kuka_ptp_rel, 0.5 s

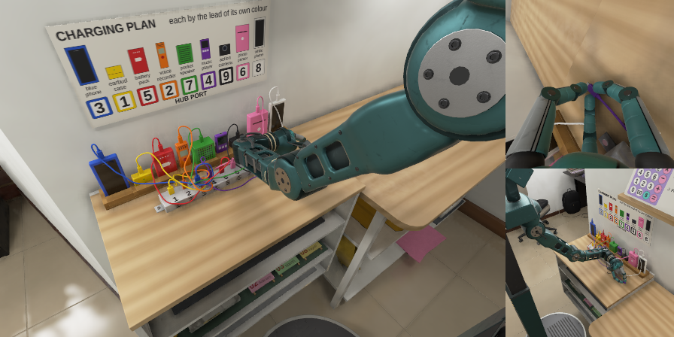R joints 4 29 44 -88 -86 -73, 512 -250 18, -1 -74 -68, 1 68 -74, 12, tips 0 -13 152, 13 7 152, -13 7 152. Torso joints 700. Base. Camera 10 283 592, 61 -42 -67, -55 -83 1

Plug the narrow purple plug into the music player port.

PTP_REL {A1 0.01, A2 -1.11, A3 2.89, A4 0.23, A5 0.00, A6 -1.57}
GRIP(0.0)
SET_thumb({thumb_x 0.0, thumb_y 2.1, thumb_z -1.1})
SET_index({index_x -4.4, index_y -2.2, index_z -1.6})
SET_middle({middle_x 4.4, middle_y -2.2, middle_z -1.6})
